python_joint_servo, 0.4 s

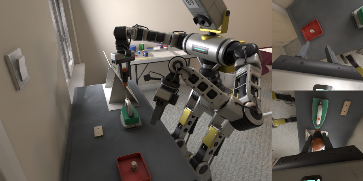R joints 103 25 -90 81 -79 98 -44, 494 -106 249, 0 0 -100, 98 18 0, 33. L joints 51 38 -31 109 47 -110 169, 508 240 193, 41 2 -91, -69 -65 -32, 54. Torso joints 399. Base. Camera 783 717 574, -35 -83 -43, -91 41 -4
right.servo_j([1.800, 0.442, -1.568, 1.411, -1.379, 1.708, -0.773])
right.gripper.move(0.033)
left.servo_j([0.897, 0.657, -0.543, 1.897, 0.825, -1.917, 2.942])
left.gripper.move(0.054)
torso.move(0.399)
base.move(0.000, 0.000, 0.000)

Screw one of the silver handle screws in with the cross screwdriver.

right.servo_j([1.776, 0.455, -1.530, 1.430, -1.401, 1.725, -1.636])
right.gripper.move(0.000)
left.servo_j([0.896, 0.658, -0.543, 1.897, 0.825, -1.916, 2.941])
